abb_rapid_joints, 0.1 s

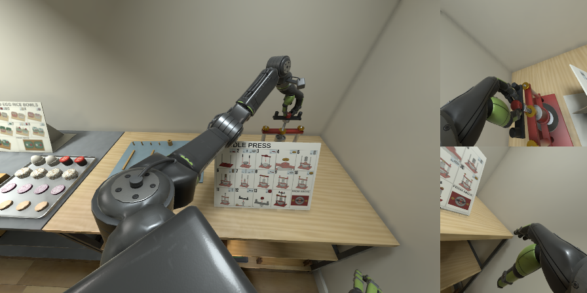R joints 26 47 -90 129 -47 -86 96, 368 -134 72, 58 0 -81, 81 -2 58, 96, tips 15 -12 123, 21 106 124, 4 106 125, -13 107 122, -28 104 102. L joints 74 25 -17 51 41 -87 -19, 679 330 311, 0 0 -100, -95 32 -1, 18, tips 16 -31 123, 24 -63 125, 6 -65 125, -10 -41 57, -22 -42 51. Torso joints 452. Base. Head 51 43. Camera 75 66 647, 46 57 -68, 78 -63 0
T_ROB_R: MoveAbsJ [26.2,46.5,-90.3,129.2,-46.9,-85.8,96.1], vmax, fine, tool0;
T_ROB_R: g_MoveTo 96.0;
T_ROB_R: Set_thumb [14.9,-12.1,123.0];
T_ROB_R: Set_index [21.1,105.7,124.2];
T_ROB_R: Set_middle [3.9,106.4,125.3];
T_ROB_R: Set_ring [-12.5,106.7,121.6];
T_ROB_R: Set_little [-28.1,104.4,102.2];
T_ROB_L: MoveAbsJ [73.9,25.1,-17.0,50.7,41.3,-86.6,-19.2], vmax, fine, tool0;
T_ROB_L: g_MoveTo 17.7;
T_ROB_L: Set_thumb [15.5,-31.2,123.5];
T_ROB_L: Set_index [23.5,-63.2,124.6];
T_ROB_L: Set_middle [6.2,-64.7,124.9];
T_ROB_L: Set_ring [-9.9,-41.4,56.5];
T_ROB_L: Set_little [-22.0,-41.6,51.3];
Set_torso [451.7];
Set_base [0.0,0.0,0.0];
Set_head [51.3,42.5];

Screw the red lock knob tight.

T_ROB_R: Set_thumb [14.9,-12.0,123.1];
T_ROB_R: Set_index [21.1,105.6,124.3];
T_ROB_R: Set_ring [-12.6,106.7,121.6];
T_ROB_L: MoveAbsJ [70.8,24.4,-19.4,59.6,28.9,-88.1,5.6], vmax, fine, tool0;
T_ROB_L: g_MoveTo 18.9;
T_ROB_L: Set_thumb [15.5,-30.2,123.5];
T_ROB_L: Set_index [23.5,-65.2,124.6];
T_ROB_L: Set_middle [6.2,-66.7,124.9];
T_ROB_L: Set_ring [-10.1,-41.0,56.4];
T_ROB_L: Set_little [-22.0,-41.6,52.3];
Set_base [0.0,0.1,0.0];
Set_head [51.1,42.4];
